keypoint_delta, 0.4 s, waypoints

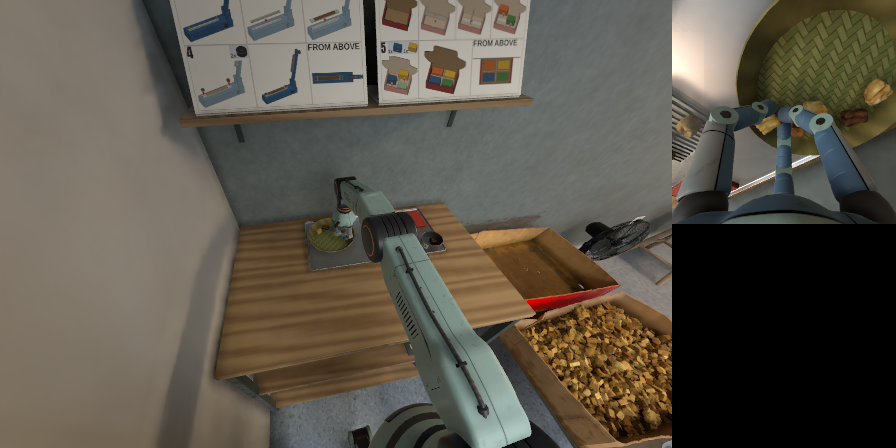R 30 711 666, -2 100 3, -51 -3 86, 7, tips 0 -18 146, 0 0 144, -14 8 146. Base. Camera 747, 0 70 72, 100 0 0

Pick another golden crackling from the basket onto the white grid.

R540461490494499498496500481t500504498i498498499m504495498 B500500500
